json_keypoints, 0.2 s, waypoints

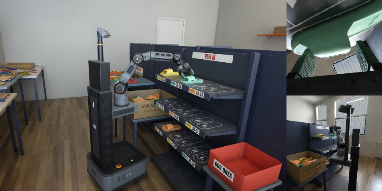R 414 -488 1116, 8 -67 -73, 93 -22 30, 84. Base. Camera -850 -1455 1375, 61 75 -27, 78 -62 3
{"arm": {"points": [404.4, -407.3, 1204.2, 365.5, -476.7, 1100.6, 461.6, -499.8, 1131.7]}, "base": [0.0, 0.0, 0.000]}

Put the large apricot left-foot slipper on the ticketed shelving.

{"arm": {"points": [402.6, -398.8, 1214.6, 363.7, -468.1, 1110.8, 460.1, -490.5, 1141.3]}, "base": [0.6, 0.0, 0.000]}
